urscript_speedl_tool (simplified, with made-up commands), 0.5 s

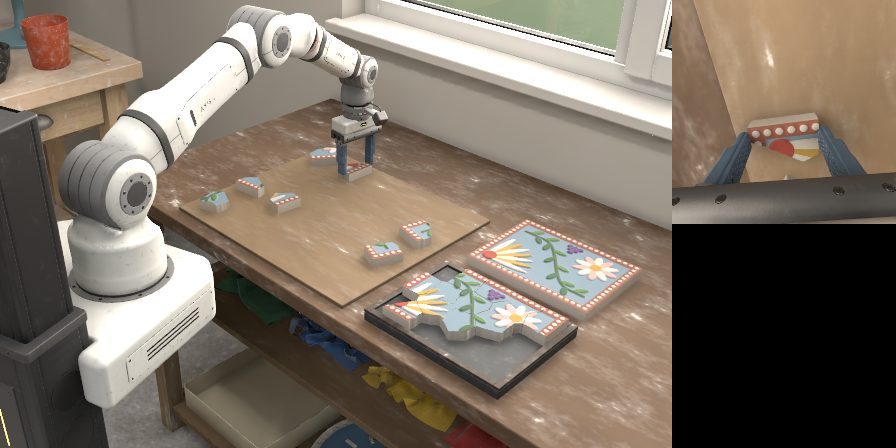R 50 836 1701, 0 100 0, -78 0 -63, 70. Base. Camera 873, 0 51 86, 100 -1 0

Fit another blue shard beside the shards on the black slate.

speedl(in_tool([0.023, 0.014, -0.075, 0.00, 0.00, -0.16]), a=5)
rq_move(118)
set_base([0.000, 0.000, 0.000])
